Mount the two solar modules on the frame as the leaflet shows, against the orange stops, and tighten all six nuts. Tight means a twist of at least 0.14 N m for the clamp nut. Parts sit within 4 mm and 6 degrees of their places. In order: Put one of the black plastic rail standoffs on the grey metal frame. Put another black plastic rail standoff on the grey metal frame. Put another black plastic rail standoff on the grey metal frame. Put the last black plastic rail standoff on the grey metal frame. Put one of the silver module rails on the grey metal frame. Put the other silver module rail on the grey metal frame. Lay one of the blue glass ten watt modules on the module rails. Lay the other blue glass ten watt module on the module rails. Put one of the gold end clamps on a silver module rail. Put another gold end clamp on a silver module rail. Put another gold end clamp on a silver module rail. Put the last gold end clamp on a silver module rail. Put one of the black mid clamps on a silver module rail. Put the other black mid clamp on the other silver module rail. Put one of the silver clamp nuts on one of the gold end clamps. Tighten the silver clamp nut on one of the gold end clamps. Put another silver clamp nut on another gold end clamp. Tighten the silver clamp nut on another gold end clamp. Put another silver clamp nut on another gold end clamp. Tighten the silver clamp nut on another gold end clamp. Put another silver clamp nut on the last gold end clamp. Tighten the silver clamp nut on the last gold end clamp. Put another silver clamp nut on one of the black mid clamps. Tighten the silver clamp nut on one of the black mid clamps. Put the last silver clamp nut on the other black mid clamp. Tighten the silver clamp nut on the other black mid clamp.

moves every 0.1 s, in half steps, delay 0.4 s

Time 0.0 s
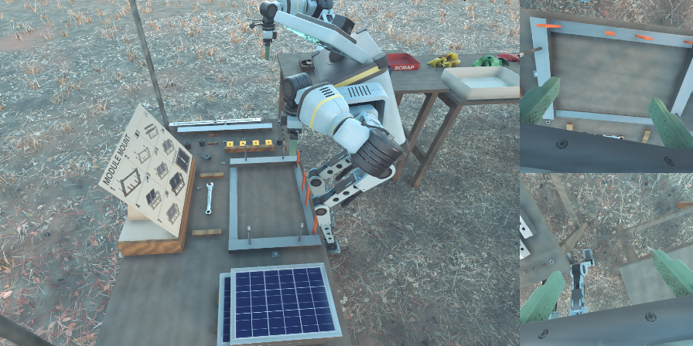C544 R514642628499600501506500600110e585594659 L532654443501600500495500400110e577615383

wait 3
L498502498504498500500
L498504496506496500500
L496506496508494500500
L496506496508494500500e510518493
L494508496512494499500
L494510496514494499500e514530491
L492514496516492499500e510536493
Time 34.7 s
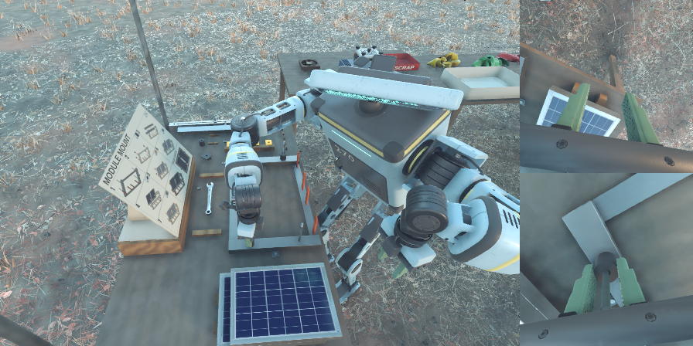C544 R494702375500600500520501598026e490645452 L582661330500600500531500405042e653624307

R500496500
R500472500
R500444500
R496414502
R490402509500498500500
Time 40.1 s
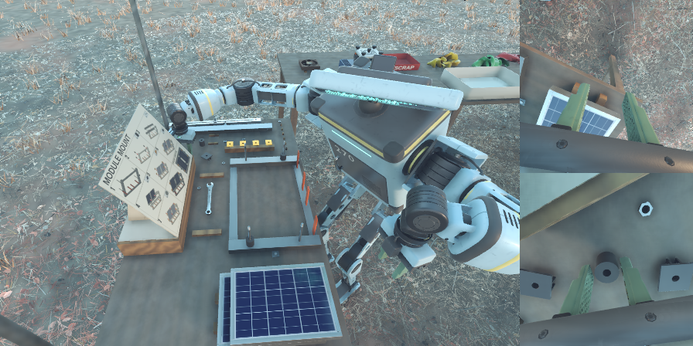C544 R416708498500600500401500516028e487644526 L582661330500600500531500405042e653624307

hold
R500472500
R506446498
R531434490
R563440482
R589456477
R605474472
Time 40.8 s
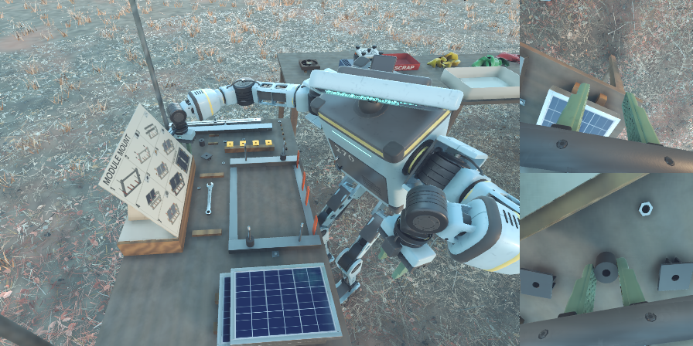C544 R416706498500600500401500516027e487644527 L582661330500600500531500405042e653624307

R610486469
R610486469
R608486466498502498500
R606486462
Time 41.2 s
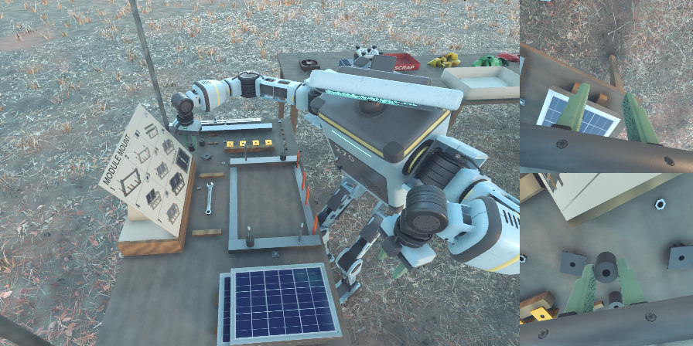C544 R428694495499600500401499516027e493640537 L582661330500600500531500405042e653624307

R601486450
R595484438e494492494
R588484429
R582482421500502498500
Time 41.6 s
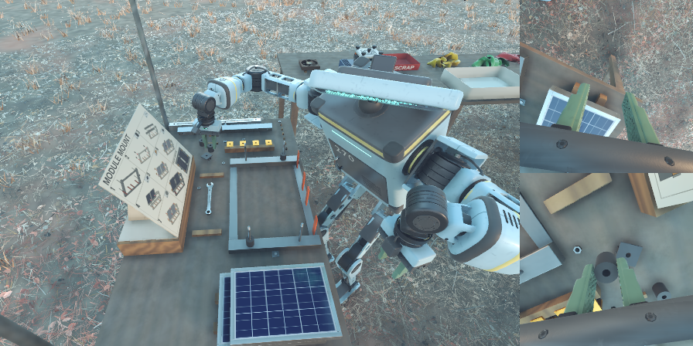C544 R451690488498600500401498516027e500638547 L582661330500600500531500405042e653624307

R577484417
R573484416
R571484414500500498500e452496427
R567484410e451492415
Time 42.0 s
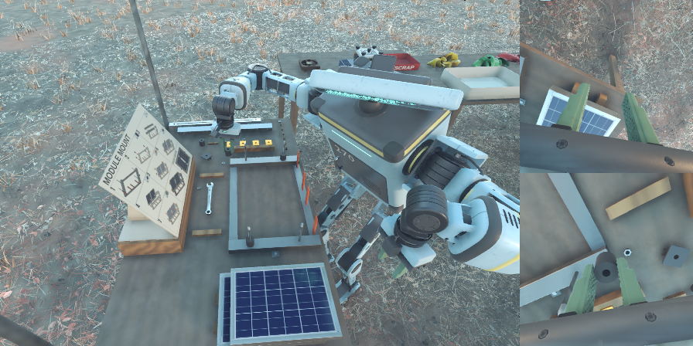C544 R471687475498600499401498517027e500637547 L582661330500600500531500405042e653624307

R563482406e452490405
R558482404 Le500492502
R555484405
R552484403500502500500
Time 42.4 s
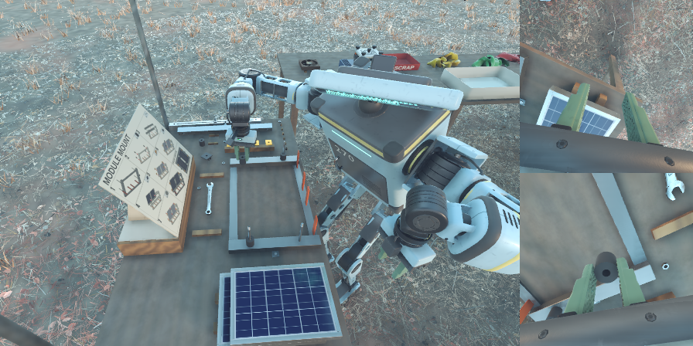C544 R487683458499600500402499518027e491637534 L582661330500600500531500405042e653624307

R552486403
R552484403
R554484403
R556484405
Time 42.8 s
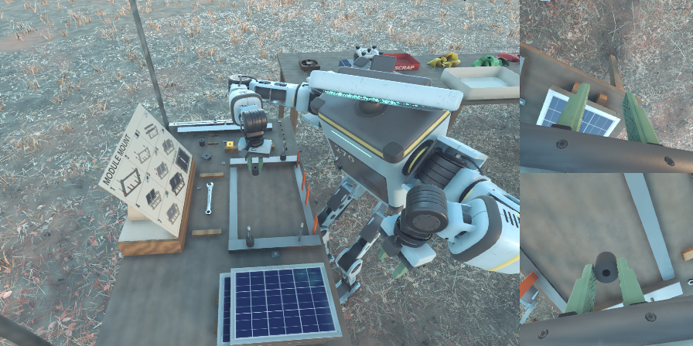C544 R499679437499600500402499518027e482634511 L582661330500600500531500405042e653623307

R559484406
R561484408498502500500e526482396
R561482408e536478396
R561482410e540480403
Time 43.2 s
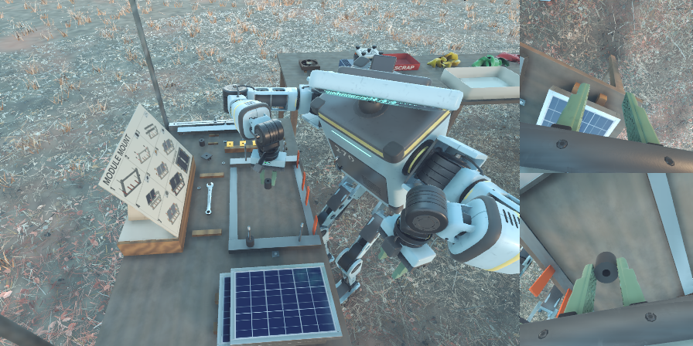C544 R511676416500600500402499519027e480633485 L582661330500600500531500405042e653624307

R561484412e547486407
R557488418e549486417
R539502444
R520516471
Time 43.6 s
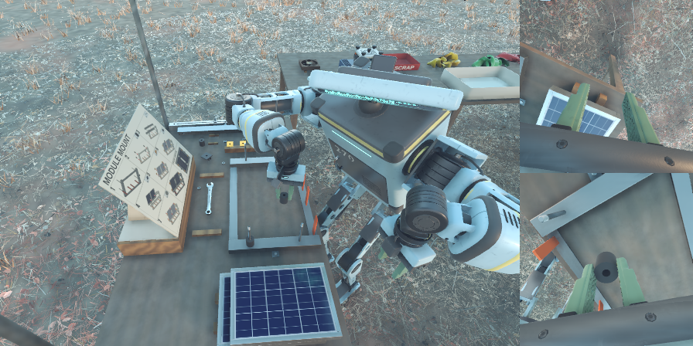C544 R524673396500600500402500520027e485629461 L582661330500600500531500405042e653624307

R506514492
hold
hold
hold
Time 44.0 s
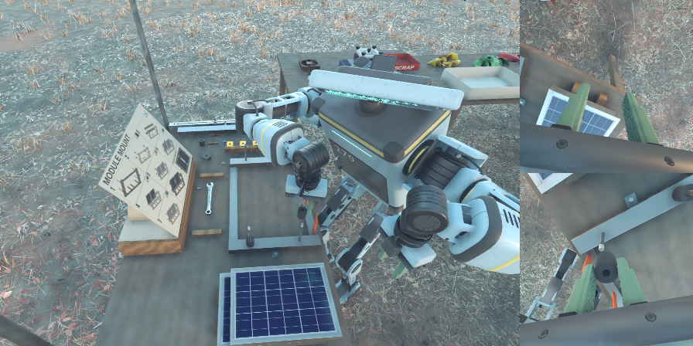C544 R536671379500600500402500519027e495626444 L582661330500600500531500405042e653623307

R498502500
R498506500
R498508500
R500508500
R500510500500502500500
